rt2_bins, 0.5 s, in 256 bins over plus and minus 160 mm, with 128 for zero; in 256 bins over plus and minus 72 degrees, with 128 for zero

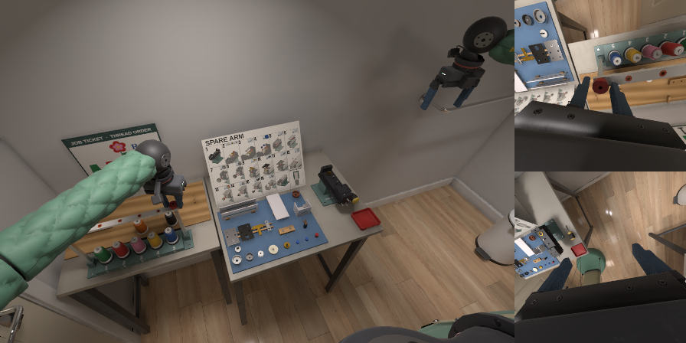R 755 -341 1289, 0 0 -100, 0 -100 0, 110. L 620 569 1080, -1 0 -100, 21 98 0, 37. Base. Camera 125 361 1722, 68 -9 -73, -13 -99 0

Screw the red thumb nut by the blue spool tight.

0 128 128 128 128 128 128 0 127 128 128 129 128 179 170 128 128 128
